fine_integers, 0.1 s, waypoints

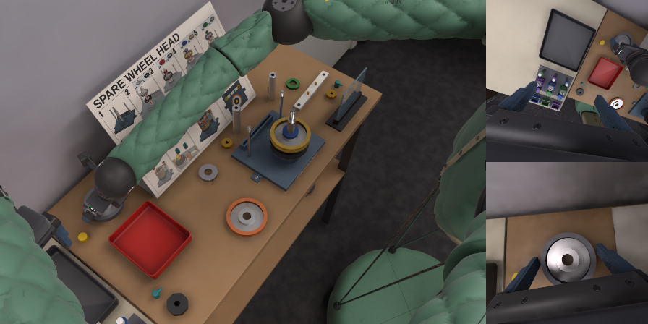R 871 353 880, 47 0 -89, 0 -100 0, 108. L 709 594 1185, 0 0 -100, 0 -100 0, 110. Camera 298 659 1903, 26 -47 -84, -88 -47 -1
87120,35313,87958,-30478,50,-7525,10768,70853,59427,118549,31398,-6,-25,11000

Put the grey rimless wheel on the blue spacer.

87081,35324,87665,-30489,-99,-7629,8827,70812,59437,118549,31407,-4,-23,11000
